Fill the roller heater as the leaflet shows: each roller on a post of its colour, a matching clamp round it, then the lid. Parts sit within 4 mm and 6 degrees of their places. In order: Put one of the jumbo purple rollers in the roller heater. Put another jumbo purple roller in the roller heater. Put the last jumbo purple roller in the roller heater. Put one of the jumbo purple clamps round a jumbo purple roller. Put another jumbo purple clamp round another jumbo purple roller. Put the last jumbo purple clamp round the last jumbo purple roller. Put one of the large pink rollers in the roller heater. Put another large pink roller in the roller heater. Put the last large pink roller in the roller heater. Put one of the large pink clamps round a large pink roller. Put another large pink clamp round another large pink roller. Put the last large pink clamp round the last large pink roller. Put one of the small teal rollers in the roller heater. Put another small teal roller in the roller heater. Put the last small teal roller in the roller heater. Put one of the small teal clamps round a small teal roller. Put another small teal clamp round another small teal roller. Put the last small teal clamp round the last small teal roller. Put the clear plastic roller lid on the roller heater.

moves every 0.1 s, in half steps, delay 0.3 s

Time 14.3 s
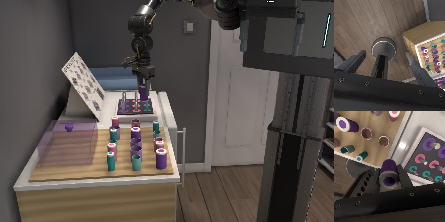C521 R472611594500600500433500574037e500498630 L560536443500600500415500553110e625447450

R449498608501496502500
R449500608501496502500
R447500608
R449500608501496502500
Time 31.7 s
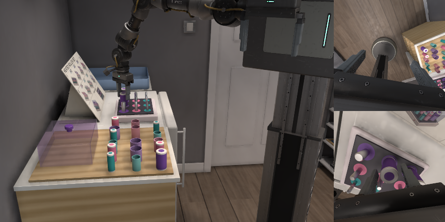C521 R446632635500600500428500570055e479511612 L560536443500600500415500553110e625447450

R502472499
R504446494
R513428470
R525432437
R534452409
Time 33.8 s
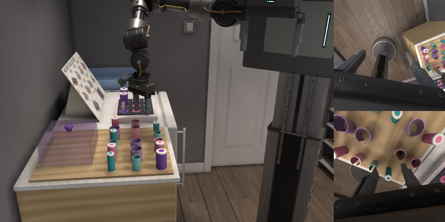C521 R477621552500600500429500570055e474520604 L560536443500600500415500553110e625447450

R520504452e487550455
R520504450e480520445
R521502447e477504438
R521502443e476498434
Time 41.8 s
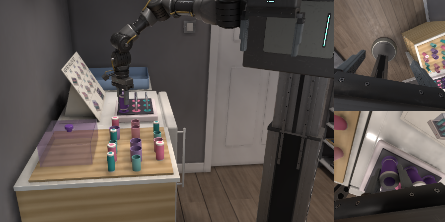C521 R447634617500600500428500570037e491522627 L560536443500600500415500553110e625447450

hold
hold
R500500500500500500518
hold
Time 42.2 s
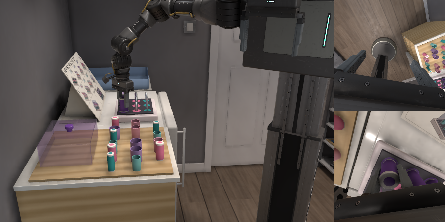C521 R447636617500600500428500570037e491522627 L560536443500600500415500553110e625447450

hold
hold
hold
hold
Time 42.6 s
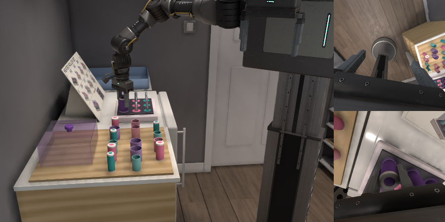C521 R447636617500600500428500570055e491522627 L560536443500600500415500553110e625447450

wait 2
R502478499e512496512
R501452497e520486522
R502426490e528476525
R500416476500500500507e521472517
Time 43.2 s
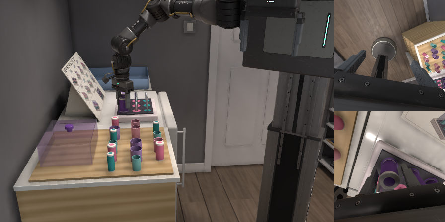C521 R447635617500600500428500570055e492522628 L560536443500600500415500553110e625447450

R499432444e503482501
R496460412e483496486
R497490392e467510469
R496506386e457518458
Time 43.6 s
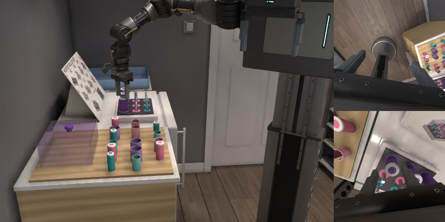C521 R447620612499600499429500570062e496518631 L560536443500600500415500553110e625446450

R497512388
R498512390
R498512390
R498512390
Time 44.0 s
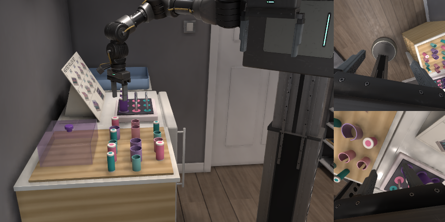C521 R446620588500600500429500570062e488520624 L560536443500600500415500553110e625446450

R496518397
R497526409
R499532437
R500532465
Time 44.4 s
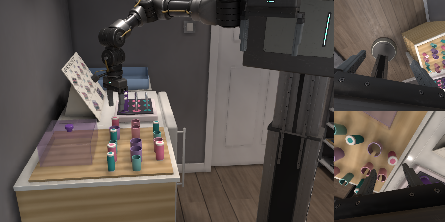C521 R445623567500600500429500570062e478523611 L560536443500600500415500553110e625446450

R501520487
hold
hold
hold
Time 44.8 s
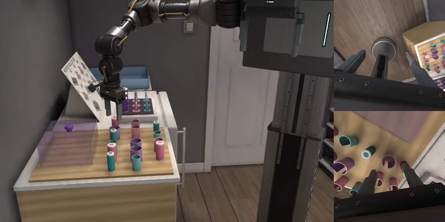C521 R445628560500600500429500570062e473525603 L560536443500600500415500553110e625446450

hold
R502524499
R502552499
R501576502
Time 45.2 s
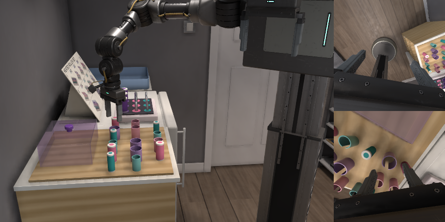C521 R445628560500600500429500570062e473525603 L560536443500600500415500553110e625446450

R500580500
R500564500
R500540500500500500460
R501520502500500500460
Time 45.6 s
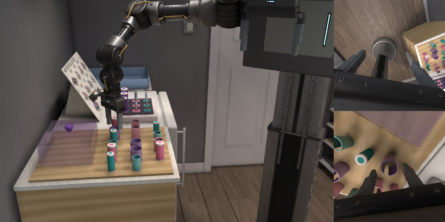C521 R445641561500600500428500570062e471529597 L560536443500600500415500553110e625446450

R502508499500500500460
R502502499500500500460
R502500499500500500490
R500500500500500500490
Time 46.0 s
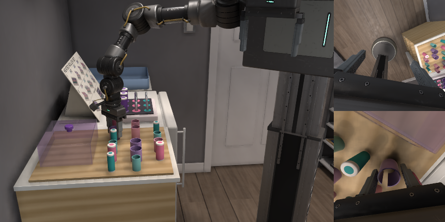C521 R445647561500600500428500570045e470531594 L560536443500600500415500553110e625446450

R500500500500500500490
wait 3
R500474500
R500442500
R500408500
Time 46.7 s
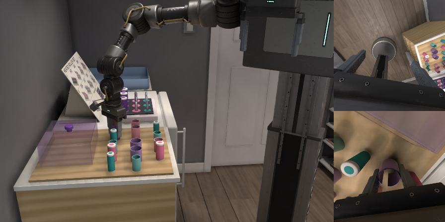C521 R445647560500600500428500570045e470531594 L560536443500600500415500553110e625446450

R502388504
R501380513500500500500
R500388530e532478558
R499416564e540486567
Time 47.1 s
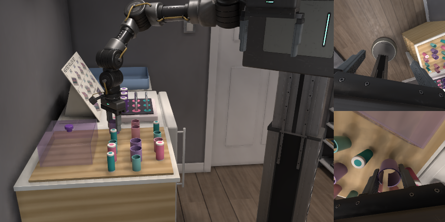C521 R445635560500600500429500570045e473526602 L560536443500600500415500553110e625446450

R499450597e547492573
R498476621e554492574
R496492626e553490566
R499498627e552492560
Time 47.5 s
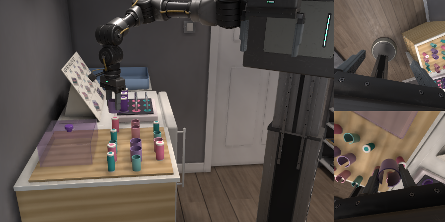C521 R445615569500600500428500570045e481522615 L560536443500600500415500553110e625447450

R497500623
R497500623
R497500623
R498500625
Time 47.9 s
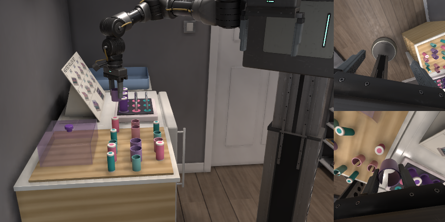C521 R445613597500600499428501570045e491520627 L560536443500600500415500553110e625447450

R499500627
R498500625
R497500623e514500511
R497498619
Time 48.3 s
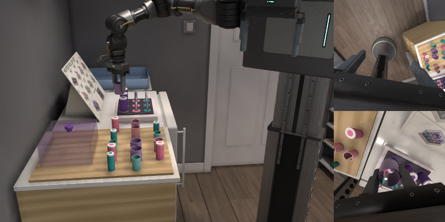C521 R444614618500600499428501570045e498517633 L560536443500600500415500553110e625447450

R498500610
R497502589
R497504563
R499502533
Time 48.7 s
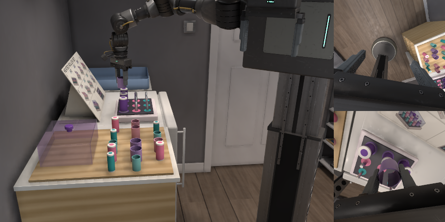C521 R444614645500600499428501570045e499518633 L560536443500600500415500553110e626447450

hold
hold
hold
hold
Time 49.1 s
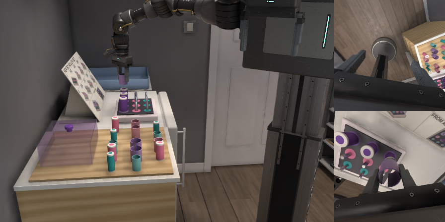C521 R444614653500600500428500570045e497519632 L560536443500600500415500553110e625447450

R501514502
R501526502
R501530502
R500528500
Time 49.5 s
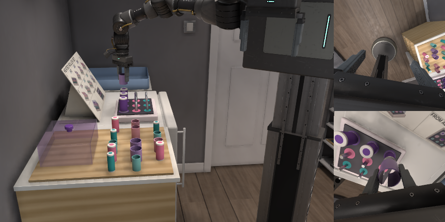C521 R444614653500600500428500570045e497519632 L560536443500600500415500553110e625447450

R502526499
R499528498
R500540500
R500552500
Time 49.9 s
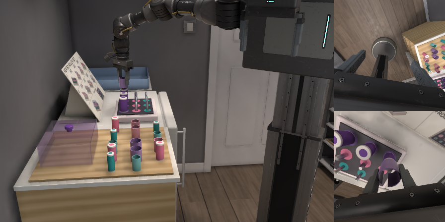C521 R444620654500600499428500570045e496523631 L560536443500600500415500553110e625447450

R500546500
R500532500
R500522500
R501518502501500502500
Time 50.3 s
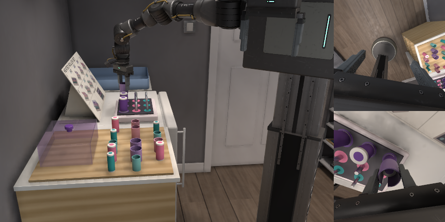C521 R444629654500600500428500570045e494528629 L560536443500600500415500553110e625447450

R493516505502500504500e499542494
R495518504e501570487
R490520507503500503500e489580470
R497528503503500501500e480574459
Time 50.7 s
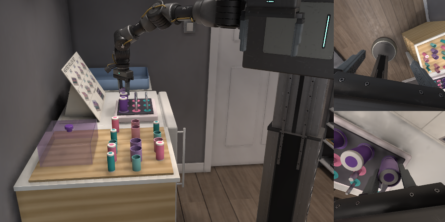C521 R444633654499600500428500570045e493533628 L560536443500600500415500553110e625447450

R503524497499500498500e479548461
R503520497e489524481
hold
R504500500
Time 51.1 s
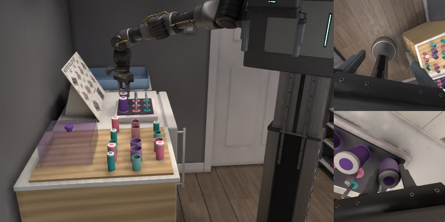C521 R444637654499600500428499570045e490546621 L560536443500600500415500553110e625446450

hold
hold
hold
R500500500500500500517
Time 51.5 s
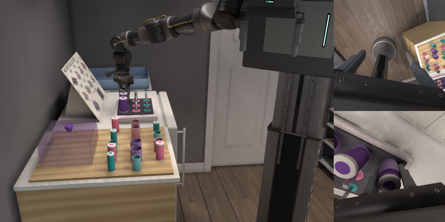C521 R444638653500600500428500570045e490547621 L560536443500600500415500553110e625447450

hold
hold
hold
hold
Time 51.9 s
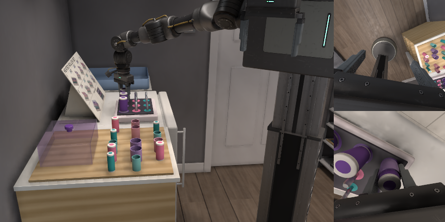C521 R444638654500600500428500570045e490547621 L560536443500600500415500553110e625447450

hold
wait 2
R500474500
R501446497
R503416492e539444559
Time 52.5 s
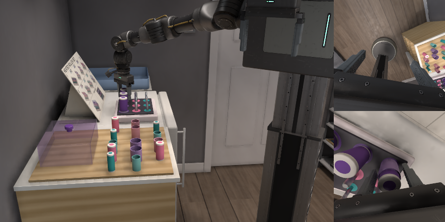C521 R444638654500600500428500570062e490547621 L560536443500600500415500553110e625447450

R506402484e544428560
R512418449e548440555
R522448412e547464547
R525476387e540474533
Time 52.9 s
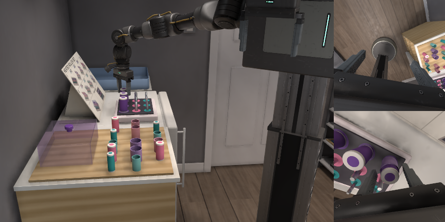C521 R444627653500600500428500570062e498537631 L560536443500600500415500553110e625446450

R529494381e521470519
R529506376e500466504
R531508375e484464494
R532508374e477468486
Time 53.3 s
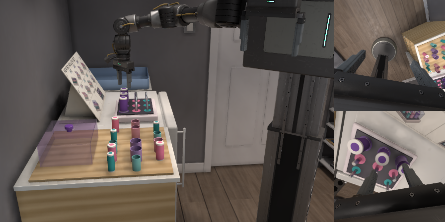C521 R447617636499600501428499570062e506531638 L560536443500600500415500553110e625447450

R532508374e471482480
R531508377e465500474
R529506376e460508467
R530506378e451512458
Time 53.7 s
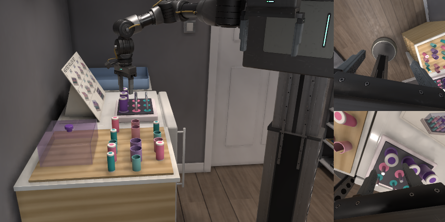C521 R453619612499600501428499570062e502525636 L560536443500600500415500553110e625447450

R530506378
R530506378
R530506378
R528504379
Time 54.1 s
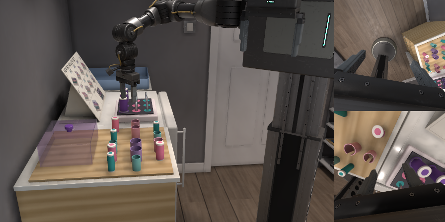C521 R458620588499600500429499570062e493526628 L560536443500600500415500553110e625447450

R528506379
R528506379
R528506379
R528510385
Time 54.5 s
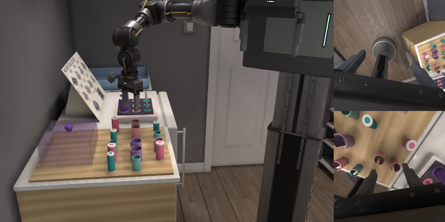C521 R464621561499600500429499570062e479525613 L560536443500600500415500553110e625447450

R526516390
R520526415
R512532447e480504434
R506526478
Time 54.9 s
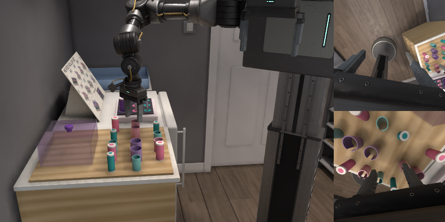C521 R468623540500600500429499570062e468525590 L560536443500600500415500553110e625447450

hold
hold
R500498500
hold
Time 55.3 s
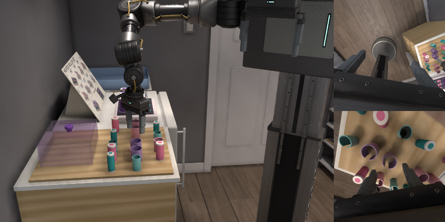C521 R470629531500600500429500570062e465526581 L560536443500600500415500553110e625447450

R499508498
R500532500
R499556503
R499576503
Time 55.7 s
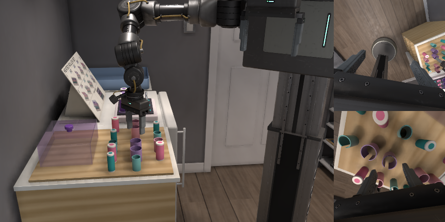C521 R470629531500600500429500570062e465526581 L560536443500600500415500553110e625447450

R501576502
R500558500
R500534500500500500460
R502516499500500500460
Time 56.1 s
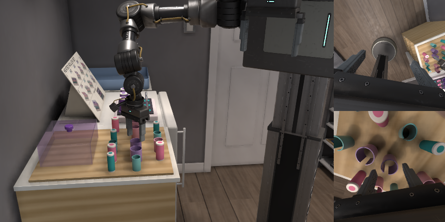C521 R470640531500600500428500570062e465531576 L560536443500600500415500553110e625447450

R502506499498500501460
R502502499498500501460
R500500500500500500490
R501500502500500500490
